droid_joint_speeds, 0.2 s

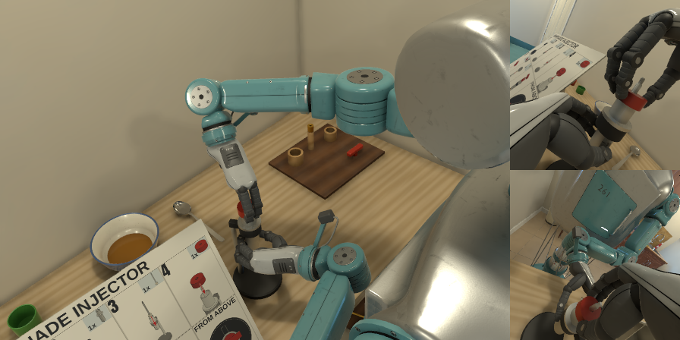R joints 89 -6 -86 29 117 -107 -115, 480 -16 233, -1 -2 -100, -90 43 0, 36, tips 15 20 125, 24 70 126, 6 71 126. L joints 29 1 -74 89 129 96 -16, 475 -12 143, 89 -31 -33, -33 -94 -1, 25, tips 15 -25 125, 24 -65 126, 6 -65 125. Torso joints 403. Base. Camera -16 375 857, 58 -49 -65, -71 -70 -10

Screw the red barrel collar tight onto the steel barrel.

[0.00, 0.04, 0.02, 0.08, 0.01, 0.03, 0.08, 0.80, 0.004, 0.053, -0.014, -0.004, -0.023, -0.004, 0.000, -0.018, -0.009, 0.00, 0.00, 0.00, 0.00, 0.00, 0.00, 0.00, 0.90, 0.000, 0.000, 0.000, 0.000, 0.000, 0.000, 0.000, 0.000, 0.000, 0.000, 0.000, 0.000, 0.00]
